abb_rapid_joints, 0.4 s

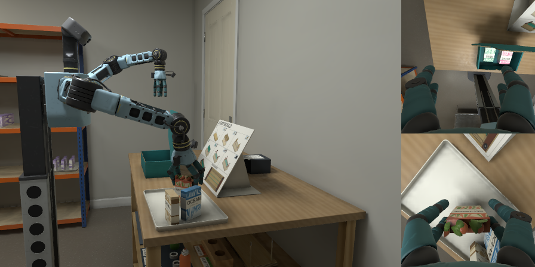R joints 84 83 -102 84 102 -61 44, 462 -492 90, 19 17 -97, 67 -74 0, 68, tips 19 -41 131, 19 44 131, -19 44 131, -19 -43 131. L joints 133 38 -115 83 -58 97 -51, 498 213 391, 0 0 -100, 0 -100 0, 112, tips 19 66 131, 19 -66 131, -19 -66 131, -19 66 131. Torso joints 782. Base. Camera 181 -1482 414, 31 94 -14, 95 -31 1
T_ROB_R: MoveAbsJ [83.9,83.4,-102.0,84.3,102.2,-61.0,44.1], vmax, fine, tool0;
T_ROB_R: g_MoveTo 68.2;
T_ROB_R: Set_thumb [18.6,-40.9,130.8];
T_ROB_R: Set_index [18.6,43.6,131.3];
T_ROB_R: Set_middle [-18.6,43.5,131.1];
T_ROB_R: Set_ring [-18.6,-42.9,130.9];
T_ROB_L: MoveAbsJ [132.7,38.3,-115.3,83.1,-58.4,97.3,-50.6], vmax, fine, tool0;
T_ROB_L: g_MoveTo 111.7;
T_ROB_L: Set_thumb [18.6,66.1,131.0];
T_ROB_L: Set_index [18.6,-66.1,131.0];
T_ROB_L: Set_middle [-18.6,-66.1,131.0];
T_ROB_L: Set_ring [-18.6,66.1,131.0];
Set_torso [782.1];
Set_base [0.0,0.0,0.0];

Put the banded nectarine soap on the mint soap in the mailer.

T_ROB_R: MoveAbsJ [83.9,83.6,-102.0,84.5,102.2,-61.0,44.1], vmax, fine, tool0;
T_ROB_R: g_MoveTo 52.8;
T_ROB_R: Set_thumb [18.6,-32.9,130.8];
T_ROB_R: Set_index [18.6,33.3,131.3];
T_ROB_R: Set_middle [-18.6,34.4,131.0];
T_ROB_R: Set_ring [-18.6,-33.4,130.9];
Set_base [0.0,0.2,0.0];
